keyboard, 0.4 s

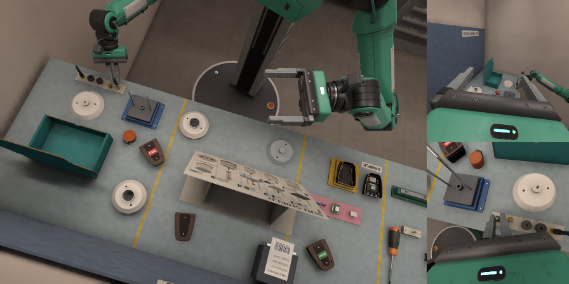R -270 968 562, 6 82 -57, -100 1 -9, 11. L 190 553 301, -100 7 0, 0 7 100, 110. Base. Camera 1030, 10 94 32, 99 -11 0

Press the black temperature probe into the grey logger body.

R> d22 r34 s14 x11
